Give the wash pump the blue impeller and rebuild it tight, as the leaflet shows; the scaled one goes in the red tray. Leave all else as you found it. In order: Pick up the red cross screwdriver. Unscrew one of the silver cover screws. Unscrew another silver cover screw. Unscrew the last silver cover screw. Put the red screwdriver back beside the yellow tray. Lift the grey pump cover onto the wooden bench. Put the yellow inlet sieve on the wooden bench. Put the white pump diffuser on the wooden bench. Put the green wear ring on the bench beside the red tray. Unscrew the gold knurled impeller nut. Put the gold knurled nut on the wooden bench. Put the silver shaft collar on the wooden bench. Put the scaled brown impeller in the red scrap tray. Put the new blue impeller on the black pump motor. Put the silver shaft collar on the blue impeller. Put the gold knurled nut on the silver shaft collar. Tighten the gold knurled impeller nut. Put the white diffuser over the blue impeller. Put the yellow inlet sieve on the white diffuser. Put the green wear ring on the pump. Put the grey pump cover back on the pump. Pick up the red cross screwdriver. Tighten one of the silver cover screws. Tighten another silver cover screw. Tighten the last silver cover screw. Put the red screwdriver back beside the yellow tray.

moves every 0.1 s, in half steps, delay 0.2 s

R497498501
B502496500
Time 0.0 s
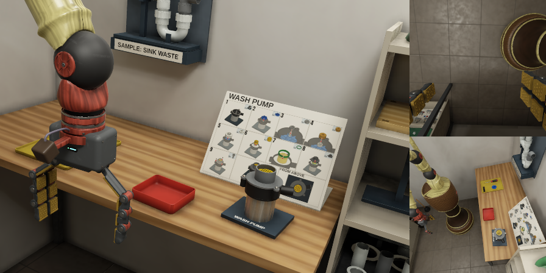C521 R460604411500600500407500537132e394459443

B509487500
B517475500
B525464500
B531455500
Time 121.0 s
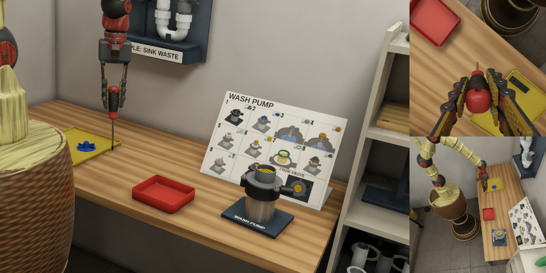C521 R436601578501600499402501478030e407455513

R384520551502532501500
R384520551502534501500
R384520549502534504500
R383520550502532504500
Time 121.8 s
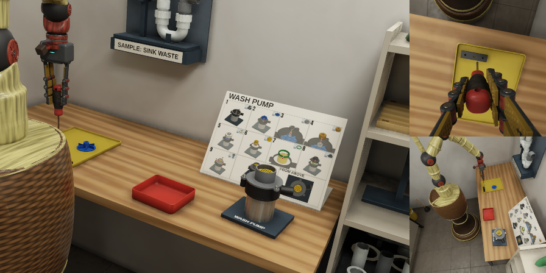C521 R387610600501600499403501526030e390462530

R426516534502522504500
R454516521502514504500
R475518512
R492520504502502501500
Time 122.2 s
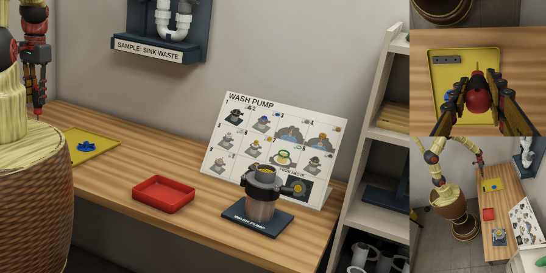C521 R369615608500600499410501543030e381467538

R497524501
R498522499
R500518500
R501510498
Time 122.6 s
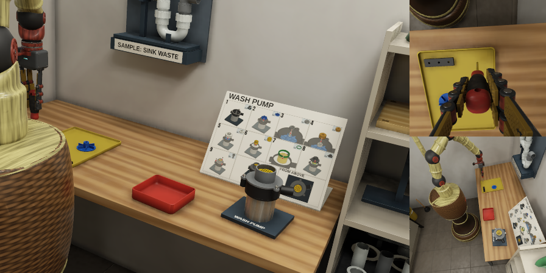C521 R366620609500600500411500545030e379470542

Re501520503
hold
hold
R502502497500502500507
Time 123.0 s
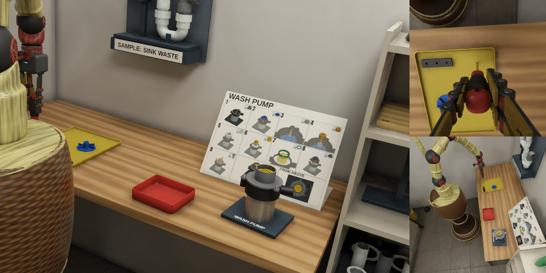C521 R366623609500600500411500545030e379472543

R505508496
R505506496500500500500
R504502498
R505502506
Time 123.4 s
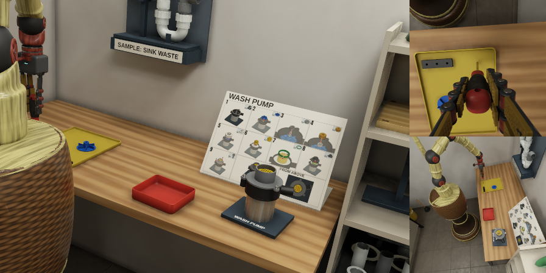C521 R367623609500600500411500546030e379473543

R512504518
R519506535
R527510548
R534520560
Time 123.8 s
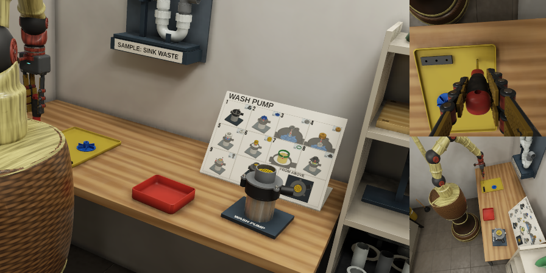C521 R368624612500600499411500546031e379474545

R537526567
R538536568
R535544565
R532556559
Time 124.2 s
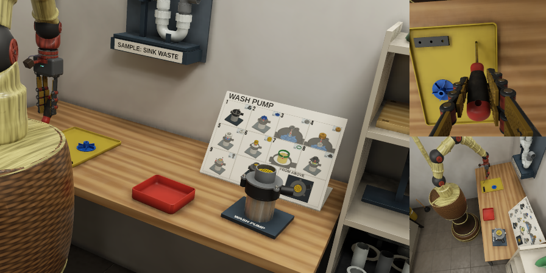C521 R375629625499600499411500546031e382481553

R529562554
R525566544
R519566535
R515562525
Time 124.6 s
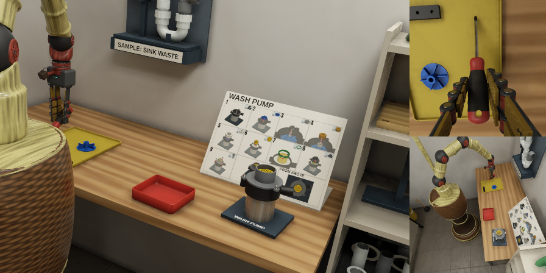C521 R381641638500600498411500545031e386494565

R510554517
R506540509
R504528505
R502516501
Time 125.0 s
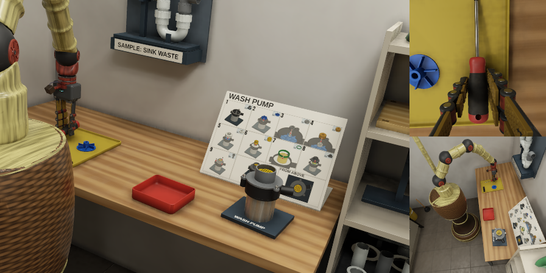C521 R384654643500600499411500545031e387506572

R503508499
hold
hold
hold
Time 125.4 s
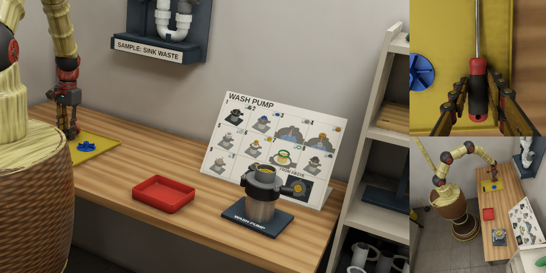C521 R385658644500600500411500545031e387510574

hold
hold
R502496497
R503496495
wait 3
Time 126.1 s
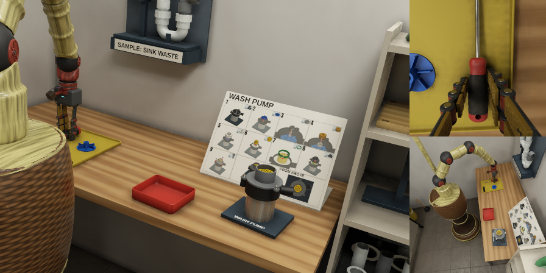C521 R385658644500600500411500545031e387510574

R501494498500500500515
hold
hold
R499496497
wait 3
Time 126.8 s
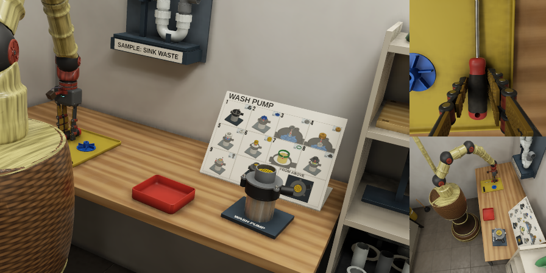C521 R385658644500600500411500545036e387510574

hold
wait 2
R502478497500500500526
R502458497
R503442499
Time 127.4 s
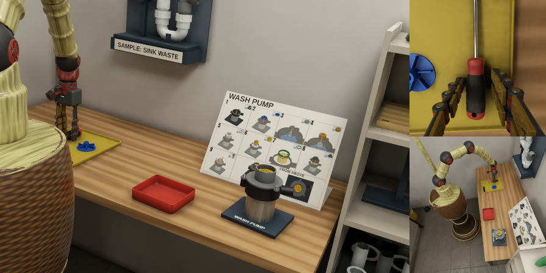C521 R385658644500600500411500545046e387510574

R506442495
R524448483
R546458469
R575466452500502500500
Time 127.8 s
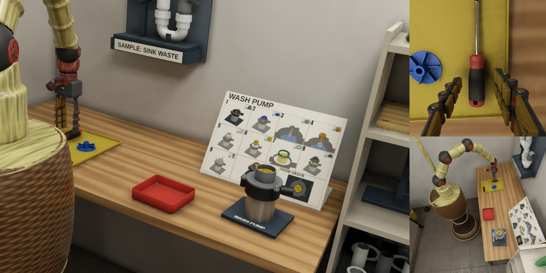C521 R385649644500600500411500545058e388503571

R598472439
R609474430500502500500
R612476426
R612476429498502499500
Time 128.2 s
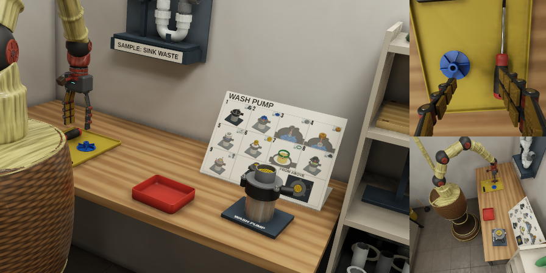C521 R399642635500600500411500546072e396494564

R612478429498502499500
R612476429498502499500
R613476428498502499500
R613476428
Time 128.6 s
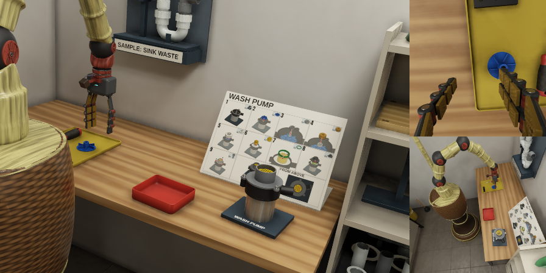C521 R422638620499600501412499547072e408486555

R613476428
R613476428498502499500
R615476429
R615476429499502497500
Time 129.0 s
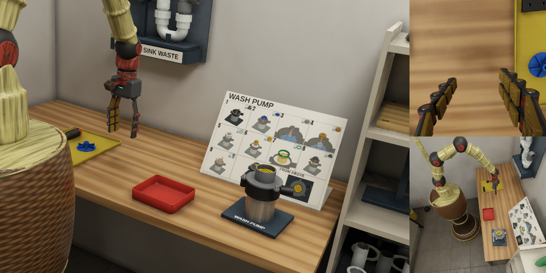C521 R446633605499600500412499548072e421481546

R614476430499502497500
R612476429
R614476430498502499500
R615476429
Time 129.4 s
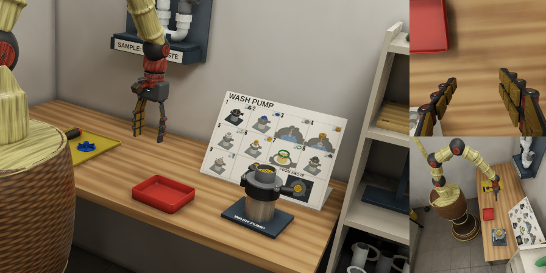C521 R469629590499600501413499550072e432477536

R613478428
R612476429499502497500
R612476429
R612476429498502499500
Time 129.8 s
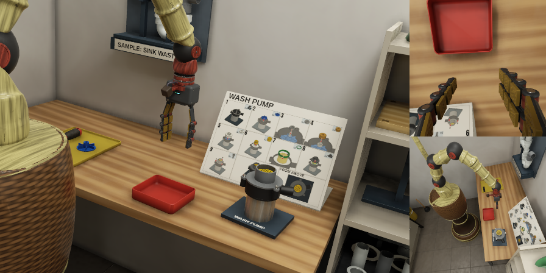C521 R492625575499600501414499550072e443476527

R613476432
R613476432498502496500
R611476431498502496500
R610476428
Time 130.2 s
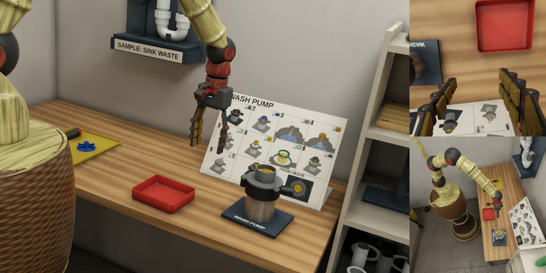C521 R516620560498600501414498551072e453478518

R609476430498502499500
R603478435
R590480443499502497500
R563484458
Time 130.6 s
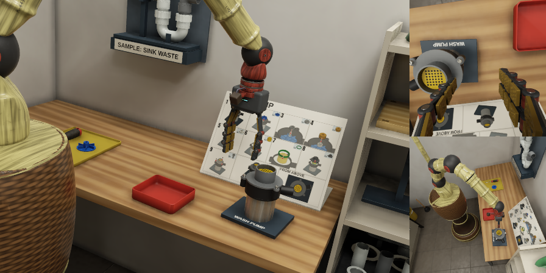C521 R539616545499600500415499552072e464482511

R540486474
R516492487
R505494496
hold
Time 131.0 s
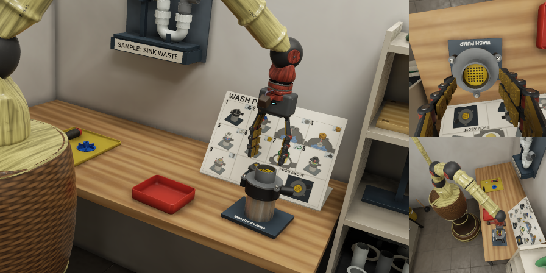C521 R554613536499600500415499553072e471486506

hold
hold
hold
R496498499
R493498500
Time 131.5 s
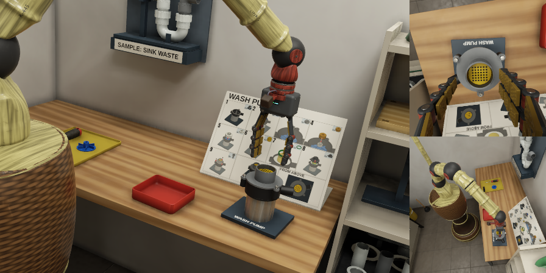C521 R555613535500600500415500553072e471486506

hold
hold
R497494501
hold
